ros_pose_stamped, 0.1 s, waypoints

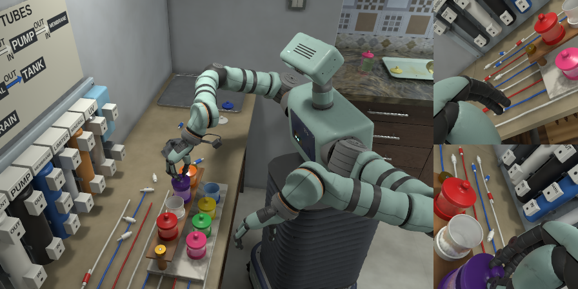R 573 94 1033, 0 1 -100, 96 26 0, 5, tips 13 27 104, 21 46 105, 5 44 104. L 438 400 1062, 0 0 -100, -100 4 0, 64, tips 13 -1 105, 20 -77 105, 5 -78 105. Base. Camera 658 891 1727, -20 -78 -59, -97 24 0
right_pose: {position: {x: 0.5727, y: 0.0937, z: 1.0333}, orientation: {x: -0.607, y: -0.795, z: -0.003, w: 0.004}}
right_gripper: {position: 0.0050}
right_thumb: {thumb_x: 0.0126, thumb_y: 0.0275, thumb_z: 0.1040}
right_index: {index_x: 0.0214, index_y: 0.0457, index_z: 0.1055}
right_middle: {middle_x: 0.0049, middle_y: 0.0444, middle_z: 0.1045}
left_pose: {position: {x: 0.4385, y: 0.4002, z: 1.0621}, orientation: {x: 0.692, y: -0.722, z: 0.002, w: 0.001}}
left_gripper: {position: 0.0639}
left_thumb: {thumb_x: 0.0132, thumb_y: -0.0009, thumb_z: 0.1045}
left_index: {index_x: 0.0198, index_y: -0.0772, index_z: 0.1052}
left_middle: {middle_x: 0.0049, middle_y: -0.0776, middle_z: 0.1053}
base: {forward: 0.0000, left: 0.0000, turn_left: 0.000}

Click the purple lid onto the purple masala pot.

right_pose: {position: {x: 0.5722, y: 0.0934, z: 1.0331}, orientation: {x: -0.607, y: -0.795, z: -0.003, w: 0.004}}
right_gripper: {position: 0.0000}
right_thumb: {thumb_x: 0.0170, thumb_y: 0.0378, thumb_z: 0.1010}
right_index: {index_x: 0.0182, index_y: 0.0358, index_z: 0.1012}
right_middle: {middle_x: 0.0048, middle_y: 0.0433, middle_z: 0.1038}
left_pose: {position: {x: 0.4384, y: 0.3996, z: 1.0625}, orientation: {x: 0.689, y: -0.725, z: -0.001, w: -0.002}}
left_gripper: {position: 0.0644}
left_thumb: {thumb_x: 0.0133, thumb_y: -0.0005, thumb_z: 0.1045}
left_index: {index_x: 0.0198, index_y: -0.0772, index_z: 0.1051}
left_middle: {middle_x: 0.0049, middle_y: -0.0777, middle_z: 0.1053}
base: {forward: -0.0003, left: -0.0004, turn_left: 0.000}
